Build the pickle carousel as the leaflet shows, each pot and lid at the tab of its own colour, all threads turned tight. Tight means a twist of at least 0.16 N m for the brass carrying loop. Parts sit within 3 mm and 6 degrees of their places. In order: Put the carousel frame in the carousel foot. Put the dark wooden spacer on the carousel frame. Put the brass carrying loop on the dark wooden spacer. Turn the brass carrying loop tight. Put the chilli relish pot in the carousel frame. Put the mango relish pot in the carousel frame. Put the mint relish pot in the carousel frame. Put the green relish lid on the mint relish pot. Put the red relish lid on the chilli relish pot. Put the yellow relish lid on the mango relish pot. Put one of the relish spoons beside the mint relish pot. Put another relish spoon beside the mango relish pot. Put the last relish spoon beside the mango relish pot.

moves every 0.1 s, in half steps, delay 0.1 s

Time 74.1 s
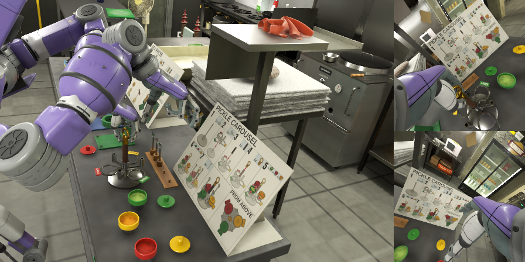C529 R495594430500600500598500518096t515488623i523606624m506606625r490540566e442586368 L457644484500600500400500492014t516467623i523438624m506439624r490458556e413569551

L499498498498604501500e442516567
L499500498498592501500e455500540
L501500497498578501500
L501498497498570501500
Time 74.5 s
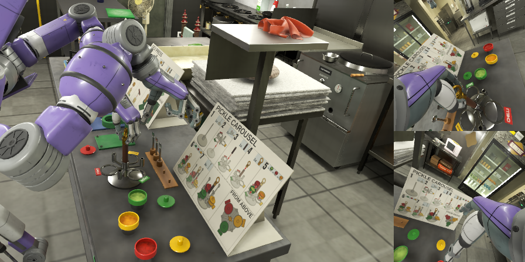C529 R495594430500600500598500518096t515488623i523606624m506606625r490540566e442586368 L457644484499600501418499557014t516467623i523437624m506439624r490457556e404570560

L501498497497568499500t499490498i500503500m500504499e494526517
L500498496499568498500e506564521
Re500502500 L500498496500568500500e515584518
L499500498500576500500e525588504
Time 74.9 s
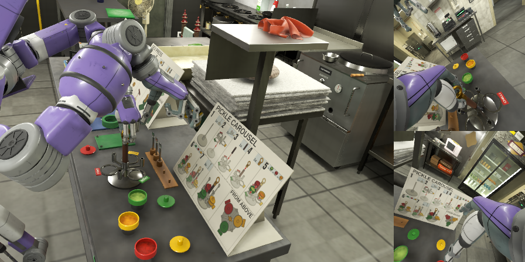C529 R495594430500600500598500518096t515488623i523606624m506606625r490540566e442586368 L458644484500600500455500590014t516468624i524438625m506440625r490457556e405582564

L499500498500590500500
L499500498501600502500
L499500496501604502500e561530445
L499500496501606502500
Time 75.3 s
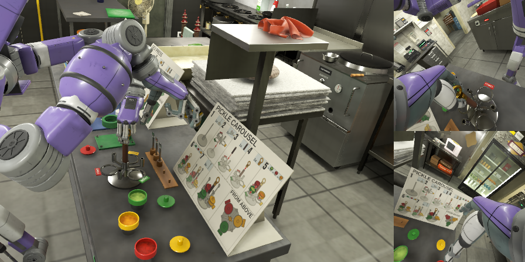C529 R495594429500600500598500518096t515488623i523606624m506606625r490540566e442586368 L458644484501600500523500597013t516467624i524438625m506439625r490457556e414593558

L499500496501610502500e563510423
L497500497501586502500
L497498497501542502500
Lt498490496i499503499m500503498
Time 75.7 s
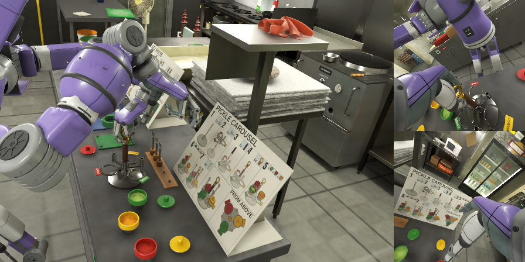C529 R495595429500600500598500518096t515488623i523606624m506606625r490540566e442586368 L458644484500600499573501569013t516467624i524438625m506440625r490457556e424595546

hold
hold
L497498497503494501500t499495499i500501500m500502500
L497498497503488501500t500500501i501500500m500500501
